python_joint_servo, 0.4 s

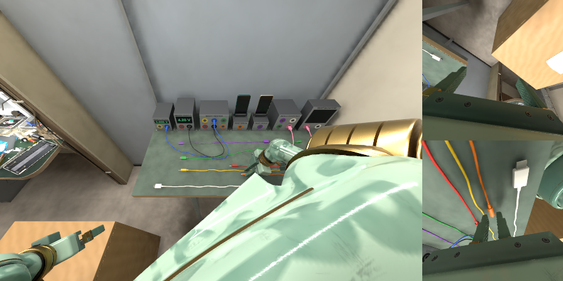R joints -41 39 17 115 80 -70 -36, 220 -380 34, 26 32 -91, -78 63 0, 18. L joints -1 24 -11 131 59 -116 53, 373 239 144, 40 -9 -91, 19 98 -1, 110. Torso joints 430. Base. Head -40 51. Camera 96 -48 661, 48 -40 -78, -64 -77 0
right.servo_j([-0.721, 0.675, 0.292, 2.004, 1.403, -1.220, -0.633])
right.gripper.move(0.018)
left.servo_j([-0.026, 0.423, -0.186, 2.278, 1.024, -2.024, 0.920])
left.gripper.move(0.110)
torso.move(0.430)
base.move(0.000, 0.000, 0.000)
head.move(-0.691, 0.894)

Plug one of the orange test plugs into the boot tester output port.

right.servo_j([-0.678, 0.652, 0.247, 1.929, 1.378, -1.184, -0.692])
left.servo_j([-0.024, 0.422, -0.188, 2.277, 1.024, -2.026, 0.921])
